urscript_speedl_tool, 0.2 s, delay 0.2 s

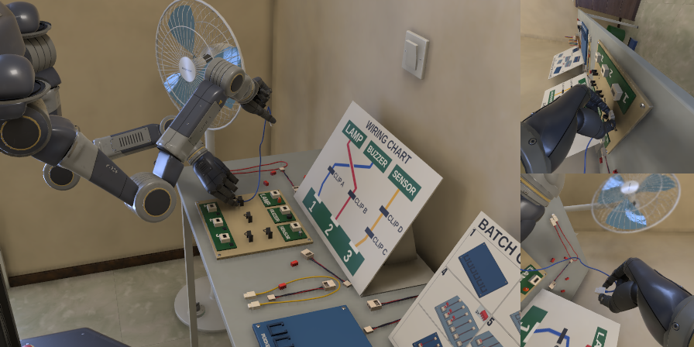R 28 573 1337, 69 70 20, -28 0 96, 3, tips 16 33 124, 16 58 126, 6 44 65, -10 42 58, -22 41 53. L -65 791 1296, 64 75 19, -28 0 96, 3, tips 15 -34 124, 15 -60 126, 7 -45 65, -10 -42 58, -22 -41 53. Base. Camera 814, 0 48 88, 100 -1 0

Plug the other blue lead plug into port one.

speedl(in_tool([0.070, -0.005, 0.051, -0.04, 0.10, -0.02]), a=5) # right
rq_move(255) # right
set_thumb([0.000, 0.000, 0.000]) # right
set_index([0.000, 0.000, 0.000]) # right
set_middle([0.000, 0.000, 0.000]) # right
set_ring([0.000, 0.000, 0.000]) # right
set_little([0.000, 0.000, 0.000]) # right
speedl(in_tool([0.012, 0.013, -0.036, 0.00, 0.25, -0.06]), a=5) # left
rq_move(254) # left
set_thumb([0.000, 0.000, 0.000]) # left
set_index([0.000, 0.000, 0.000]) # left
set_middle([0.000, 0.000, 0.000]) # left
set_ring([0.000, 0.000, 0.000]) # left
set_little([0.000, 0.000, 0.000]) # left
set_base([0.000, 0.000, 0.00])
